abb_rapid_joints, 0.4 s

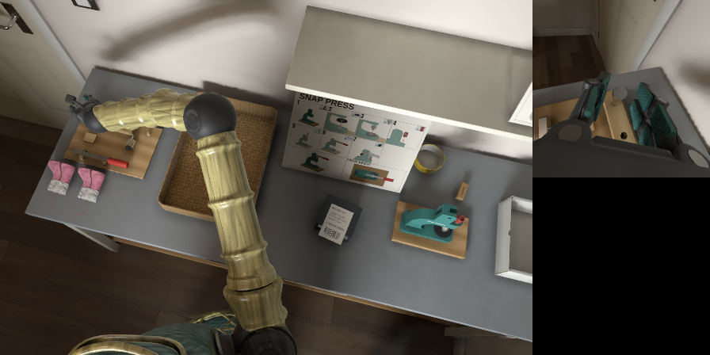R joints 115 10 39 84 54 21 91, 990 58 127, 71 29 -65, 38 -93 0, 44. Torso joints 631. Base. Camera 93 -223 1370, 32 -15 -94, -38 -92 1
MoveAbsJ [115.0,10.1,39.4,84.2,53.6,21.4,90.8], vmax, fine, tool0;
g_MoveTo 44.3;
Set_torso [630.9];
Set_base [0.0,0.0,0.0];

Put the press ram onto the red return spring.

MoveAbsJ [112.2,10.8,40.8,83.7,49.8,22.7,92.3], vmax, fine, tool0;
